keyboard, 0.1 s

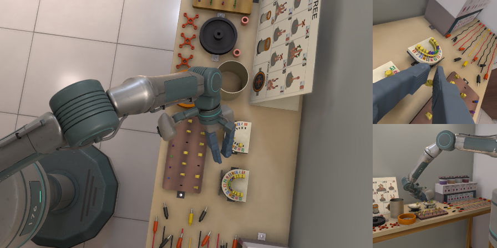R 111 1208 62, 21 62 -76, -91 -16 -39, 11. Base. Camera 1301, 1 99 13, 100 -1 0

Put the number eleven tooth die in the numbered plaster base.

> d11 w6 q4 x2
